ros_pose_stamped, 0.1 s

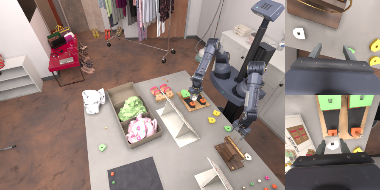R 496 47 134, 0 0 -100, -100 1 0, 46. L 382 473 91, 9 2 -100, 20 -98 0, 72. Base. Camera 1191 900 1241, -17 -68 -71, -95 31 -7
right_pose: {position: {x: 0.4961, y: 0.0470, z: 0.1342}, orientation: {x: -0.705, y: 0.709, z: 0.000, w: 0.001}}
right_gripper: {position: 0.0461}
left_pose: {position: {x: 0.3820, y: 0.4733, z: 0.0907}, orientation: {x: -0.994, y: -0.099, z: -0.044, w: 0.004}}
left_gripper: {position: 0.0722}
base: {forward: 0.0000, left: 0.0000, turn_left: 0.000}

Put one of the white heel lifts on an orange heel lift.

right_pose: {position: {x: 0.4960, y: 0.0467, z: 0.1343}, orientation: {x: -0.706, y: 0.708, z: 0.000, w: -0.001}}
right_gripper: {position: 0.0363}
left_pose: {position: {x: 0.3815, y: 0.5362, z: 0.0820}, orientation: {x: -0.993, y: -0.114, z: -0.025, w: 0.001}}
base: {forward: 0.0001, left: 0.0000, turn_left: 0.000}
